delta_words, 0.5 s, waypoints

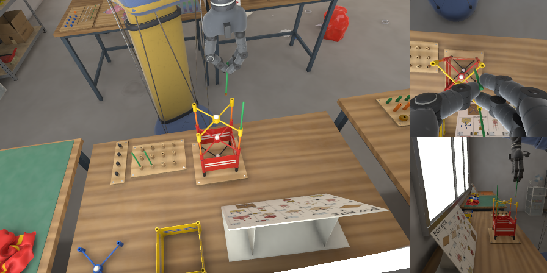R 40 407 569, 7 99 7, 99 -8 12, 0, tips 0 -9 176, 15 10 178, -15 6 177. Base. Camera 869, -5 80 60, 100 7 0

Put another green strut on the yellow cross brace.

R right 20 down 12 away 6 tipright 1t500504498i500496498m500499500 B500500500
